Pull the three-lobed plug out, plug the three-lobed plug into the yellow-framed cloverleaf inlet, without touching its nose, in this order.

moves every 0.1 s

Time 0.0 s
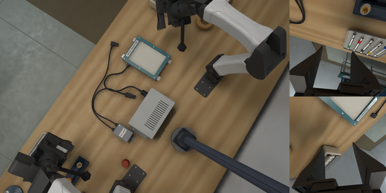C581 R521719357461588526409468472075 L425720236474587542437518424075

R500500500500500500495
R497500492496495499500
R493500480491487498488
R485499465485478497500
R475496451479468496491
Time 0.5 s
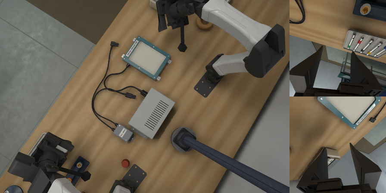C581 R520720353461590519411468468052 L425720237474587542437518424075

R464493440475462497500
R458491435472459498490
R456492432470458498500
R456494430469458498491
R457496430467459499500
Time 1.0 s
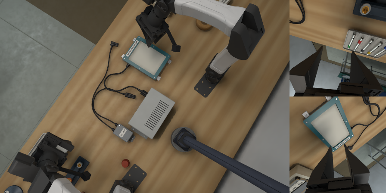C581 R506718337464592483426461445033 L425720237474587542437518424075

R460498429466460500500
R464502431465461500500
R469505433464463501500
R475509438464466501500
R483513445466470501500
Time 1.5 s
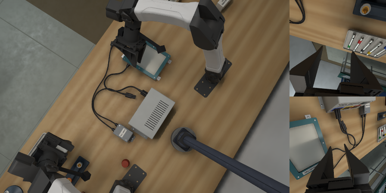C581 R492722315484577439453439436033 L425720237474587542437518424075

R491514456471476500500
R497513467478483499500
R500509478484489499500
hold
hold
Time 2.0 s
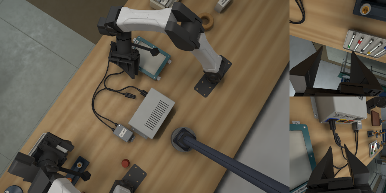C581 R491727306498563423462428442033 L425720237474587542437518424075

hold
R498499495497499501500
R500503491498500503500
R502507486499502505500
R508514478498502505500
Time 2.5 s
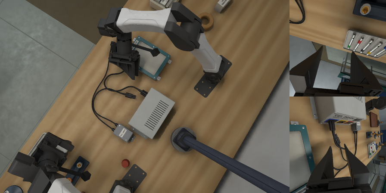C581 R491728305498562421463427443033 L425720237474587542437518424075

R514518471498502505500
R513517467497502506500
R511517465496502506500
R508516467496502505500
R505515470496502504500
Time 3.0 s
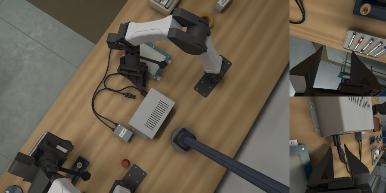C581 R499736295498560420462426445033 L425720237474587542437518424075

R502510476497502503500
R500504482498501503500
R498499488
hold
hold
